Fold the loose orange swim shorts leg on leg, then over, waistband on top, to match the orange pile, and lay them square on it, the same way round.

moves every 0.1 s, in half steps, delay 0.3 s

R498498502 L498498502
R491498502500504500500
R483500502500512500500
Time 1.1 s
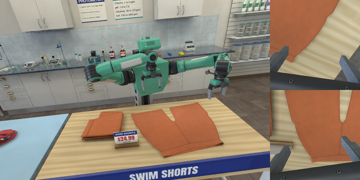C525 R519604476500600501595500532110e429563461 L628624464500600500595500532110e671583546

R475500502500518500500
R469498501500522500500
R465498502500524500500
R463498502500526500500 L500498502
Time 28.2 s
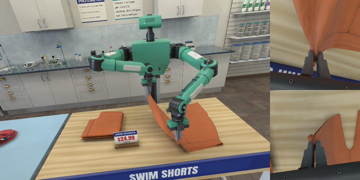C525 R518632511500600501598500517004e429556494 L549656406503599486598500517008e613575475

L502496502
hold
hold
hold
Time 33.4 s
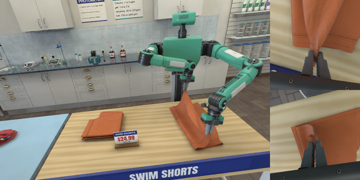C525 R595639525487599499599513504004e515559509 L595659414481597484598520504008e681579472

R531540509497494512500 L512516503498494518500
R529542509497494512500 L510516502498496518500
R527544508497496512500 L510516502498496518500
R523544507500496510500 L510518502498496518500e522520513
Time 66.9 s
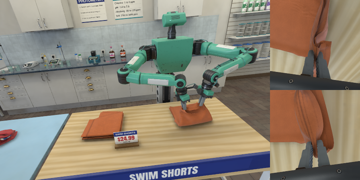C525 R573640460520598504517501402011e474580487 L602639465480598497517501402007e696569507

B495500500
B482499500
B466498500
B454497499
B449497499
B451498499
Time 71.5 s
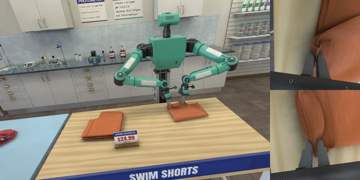C525 R563674522524596484517479404011e459601527 L592673527483596477517480404007e689592539

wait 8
R498498502 L498498502
R494498501 L496498501
R492500498 L494498501
R492500498500500500510 L494500499500500500512
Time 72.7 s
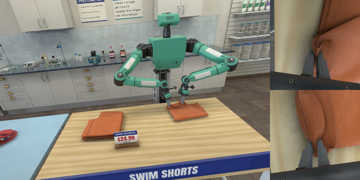C525 R563674523524596483517479404011e459601528 L591674528483596477517479404007e689593540

R495498495 L497498495
R500496492500500500514 L500496492500500500519
R502496490 L503496488e499488496
R504496491500500500511 L503496488500500500510
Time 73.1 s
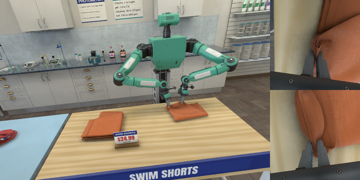C525 R561674522524596483517479404017e458601529 L590674527483596477517479404011e688593539

R504496491 L502496490
R502496490500500500510 L502496490498500500511
R502494490 L503496488
R502494490500500500510 L503496488500500500511
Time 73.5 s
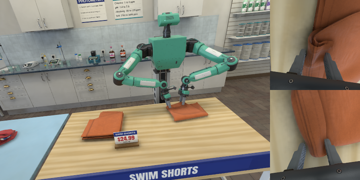C525 R561674520524596483517479404042e458600528 L590673525483596477517480404040e688591538

R502496490 L502496490
R502496490 L502496492
L501496494
hold
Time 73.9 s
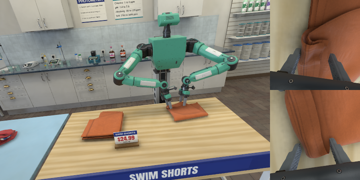C525 R562673517524596484517479404062e458599527 L591673522483596476517479404062e688590538

hold
hold
hold
hold
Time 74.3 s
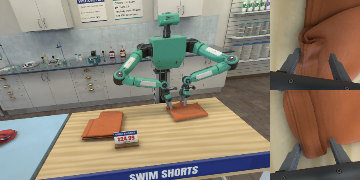C525 R562673516524596484517479404062e459599527 L591672521483596477517479404062e688590538

hold
R500500502502500500500 L502500502502500500500
R502502500506500501500 L502502502506500501500
R502504498510500502500 L502504500510500502500
R502506498514500503500 L502506500514500503500
R500506500516500504500 L502508500518500504500
R500506500518500504500 L500506500518500504500
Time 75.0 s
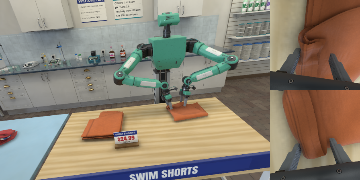C525 R562673516524596487517482403062e459599527 L591673521483596480517482403062e688590538

R502504502518500502500 L500504502516500502500
R501502504516500502500 L499502504514500501500
R500500508512500503500 L500500510512500503500
R498500516510500502500 L498498516510500502500
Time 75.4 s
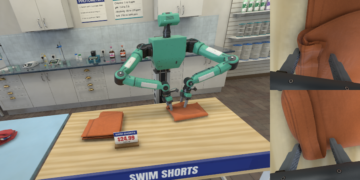C525 R562675515521598498517495402062e461598525 L591674520480598491517495402062e689589538

R496498526508500502500 L496498526510500502500e498498498
R495498532508500502500e498498500 L495498532508500502500
R494498536508500502500 L494498536506500501500
R494498536506500501500 L496498536506500501500
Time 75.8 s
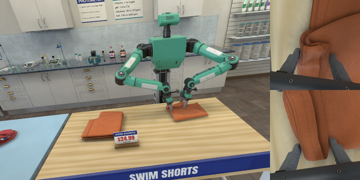C525 R562675517520598507517504402062e462598524 L591675523479598500517504402062e689589538

R494500536506500501500 L496498536506500501500
R494500534 L494498534506500501500
R496500534504500501500 L494500534
R496500536504500501500 L494498536504500501500
